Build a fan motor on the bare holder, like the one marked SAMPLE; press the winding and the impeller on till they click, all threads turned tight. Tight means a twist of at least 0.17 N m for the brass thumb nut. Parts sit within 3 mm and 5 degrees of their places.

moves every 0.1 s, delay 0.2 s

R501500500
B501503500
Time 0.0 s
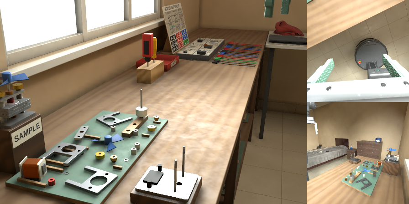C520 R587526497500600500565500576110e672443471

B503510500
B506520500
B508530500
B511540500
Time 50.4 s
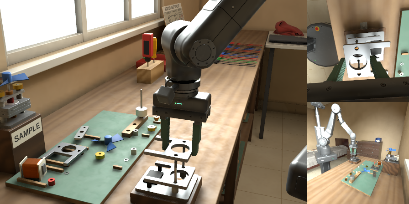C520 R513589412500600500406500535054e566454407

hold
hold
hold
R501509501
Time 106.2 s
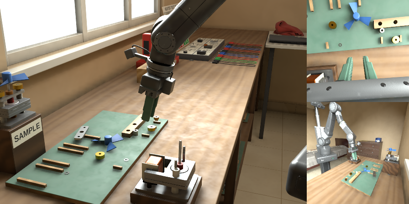C520 R494590461478597508535500594023e558458429

R488526544502500506500
R491521533502500504500
R495514519
R499507508501500501500
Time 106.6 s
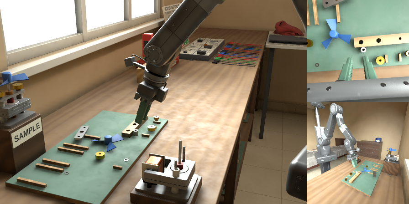C520 R489601481469595511535501594023e548468442

hold
hold
hold
hold
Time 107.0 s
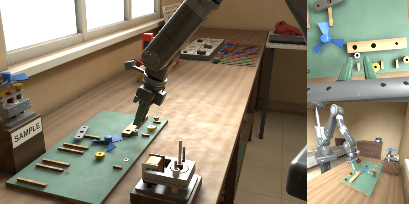C520 R488604484468594512535500594023e545471445

hold
R501500499
hold
R501499499
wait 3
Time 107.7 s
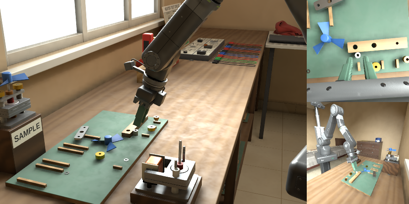C520 R488604484468594512535500594023e545471445

R497510501
R494519502
R495518502
R498510501
R500503500
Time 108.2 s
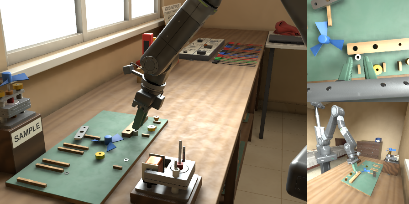C520 R487609485468594512535500594023e542474446

R500500500
R500499500500500501477
R501499500
hold
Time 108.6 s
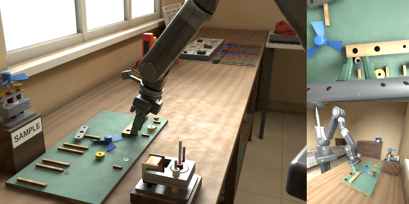C520 R486612485468594512535500594023e540477447

hold
hold
hold
hold
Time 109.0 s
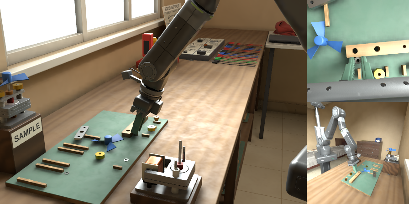C520 R486611485468594512535500594014e540476447

hold
R501488500
R502476498
R507469487
R513469475
R518473465
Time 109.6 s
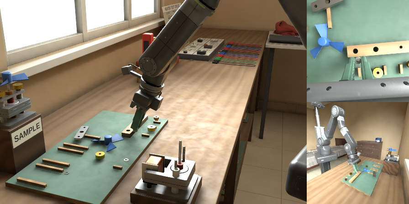C520 R486607485468594512535500594014e543473446

R520478460
R520482458
R521484458
R522485457
